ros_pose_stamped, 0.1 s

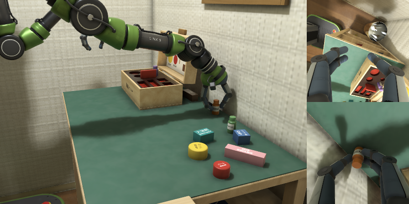R 805 -243 35, 20 8 -98, -86 49 -14, 20, tips 0 -20 145, 12 17 147, -12 17 147. L 458 282 192, 0 0 -100, 96 29 0, 45, tips 0 32 145, 12 -31 146, -12 -31 146. Base. Camera 263 -1071 397, 32 88 -34, 94 -34 0
right_pose: {position: {x: 0.8050, y: -0.2428, z: 0.0355}, orientation: {x: -0.504, y: 0.856, z: -0.017, w: 0.109}}
right_gripper: {position: 0.0203}
right_thumb: {thumb_x: 0.0000, thumb_y: -0.0202, thumb_z: 0.1455}
right_index: {index_x: 0.0115, index_y: 0.0173, index_z: 0.1470}
right_middle: {middle_x: -0.0115, middle_y: 0.0172, middle_z: 0.1468}
left_pose: {position: {x: 0.4581, y: 0.2816, z: 0.1923}, orientation: {x: 0.594, y: 0.804, z: -0.001, w: 0.003}}
left_gripper: {position: 0.0453}
left_thumb: {thumb_x: 0.0000, thumb_y: 0.0319, thumb_z: 0.1452}
left_index: {index_x: 0.0115, index_y: -0.0305, index_z: 0.1465}
left_middle: {middle_x: -0.0115, middle_y: -0.0305, middle_z: 0.1464}
base: {forward: 0.0000, left: 0.0000, turn_left: 0.000}

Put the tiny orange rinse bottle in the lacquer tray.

right_pose: {position: {x: 0.8050, y: -0.2428, z: 0.0354}, orientation: {x: -0.504, y: 0.856, z: -0.017, w: 0.109}}
right_gripper: {position: 0.0055}
right_thumb: {thumb_x: 0.0000, thumb_y: -0.0181, thumb_z: 0.1445}
right_index: {index_x: 0.0115, index_y: 0.0160, index_z: 0.1468}
right_middle: {middle_x: -0.0115, middle_y: 0.0162, middle_z: 0.1458}
left_pose: {position: {x: 0.4581, y: 0.2817, z: 0.1923}, orientation: {x: 0.594, y: 0.804, z: -0.001, w: 0.003}}
left_thumb: {thumb_x: 0.0000, thumb_y: 0.0320, thumb_z: 0.1452}
left_index: {index_x: 0.0115, index_y: -0.0306, index_z: 0.1464}
left_middle: {middle_x: -0.0115, middle_y: -0.0306, middle_z: 0.1463}
